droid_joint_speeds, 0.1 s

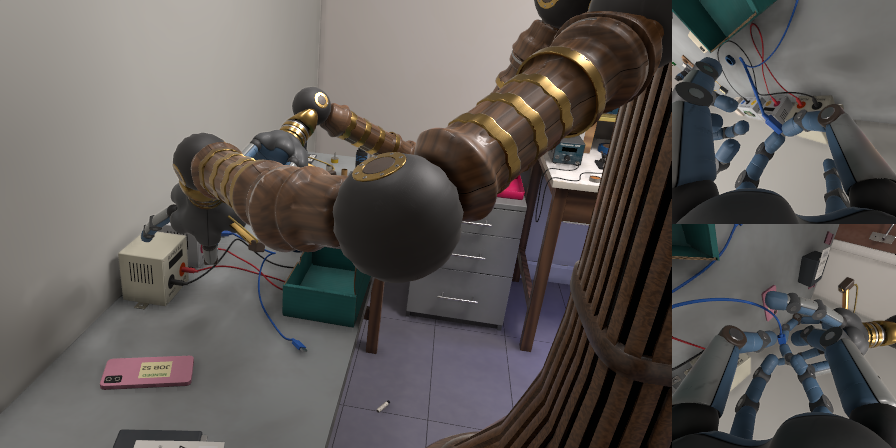R joints 50 22 -69 112 61 -72 -15, 642 52 1020, 26 81 -52, 54 33 78, 35, tips 0 -28 179, 27 0 179, 0 27 179, -27 0 179. L joints 58 72 -104 105 89 -42 -31, 691 104 983, 22 -65 -73, -23 69 -68, 2, tips 0 10 163, 115 0 177, 0 -11 162, -116 0 177. Torso joints 440. Base. Camera 329 1040 1465, 13 -90 -42, -98 -17 5

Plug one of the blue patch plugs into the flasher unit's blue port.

[-0.12, 0.05, 0.00, -0.14, 0.02, 0.12, -0.14, 0.82, 0.000, 0.000, 0.000, 0.000, 0.000, 0.000, 0.000, 0.000, 0.000, 0.000, 0.000, 0.000, 0.00, -0.01, 0.01, -0.01, 0.00, -0.01, -0.01, 1.00, 0.000, 0.000, 0.000, 0.000, 0.000, 0.000, 0.000, 0.000, 0.000, 0.000, 0.000, 0.000, -0.001, 0.000, 0.000, 0.00]
